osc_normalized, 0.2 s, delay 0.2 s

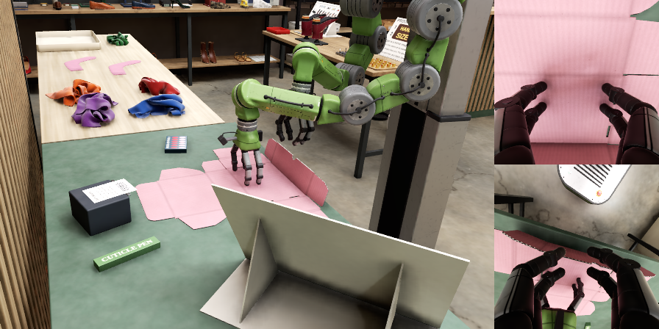R 362 13 109, 12 12 -99, -51 86 4, 31, tips 18 -24 146, 18 24 146, -18 24 147, -18 -27 147. L 520 46 18, -1 -1 -100, 16 -99 0, 83, tips 18 45 146, 18 -53 147, -18 -57 147, -18 47 147. Base. Camera 829 1232 637, -23 -87 -43, -97 24 4

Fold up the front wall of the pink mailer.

[0.011, 0.022, 0.015, -0.039, -0.020, 0.215, 0.51, 0.000, -0.024, 0.008, 0.000, 0.034, 0.011, 0.000, 0.037, 0.009, 0.000, -0.002, 0.007, 0.000, 0.003, 0.102, 0.000, 0.000, 0.000, -0.28, 0.000, -0.009, 0.000, 0.000, 0.012, -0.004, 0.000, -0.014, 0.000, 0.000, -0.031, 0.000, 0.000, 0.000, 0.000]
